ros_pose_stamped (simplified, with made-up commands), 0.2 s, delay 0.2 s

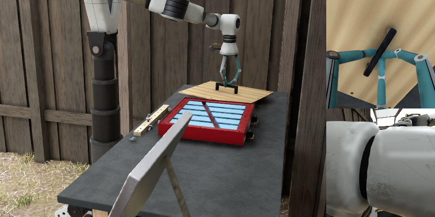R 547 220 78, 0 0 -100, 32 95 0, 6, tips 0 -15 198, 4 5 197, -4 5 197. Base. Camera 890 -1595 521, -33 90 -30, 94 35 0
pose: {position: {x: 0.5470, y: 0.2197, z: 0.0778}, orientation: {x: 0.161, y: 0.987, z: 0.000, w: 0.001}}
gripper: {position: 0.0063}
thumb: {thumb_x: 0.0000, thumb_y: -0.0154, thumb_z: 0.1981}
index: {index_x: 0.0044, index_y: 0.0050, index_z: 0.1967}
middle: {middle_x: -0.0044, middle_y: 0.0050, middle_z: 0.1966}
base: {forward: 0.0000, left: 0.0000, turn_left: 0.000}

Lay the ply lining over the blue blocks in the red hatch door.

pose: {position: {x: 0.5480, y: 0.1970, z: 0.1379}, orientation: {x: 0.173, y: 0.985, z: 0.001, w: 0.001}}
gripper: {position: 0.0266}
thumb: {thumb_x: 0.0000, thumb_y: 0.0150, thumb_z: 0.1857}
index: {index_x: -0.0120, index_y: -0.0196, index_z: 0.1843}
middle: {middle_x: 0.0112, middle_y: -0.0191, middle_z: 0.1851}
base: {forward: 0.0000, left: -0.0001, turn_left: 0.000}
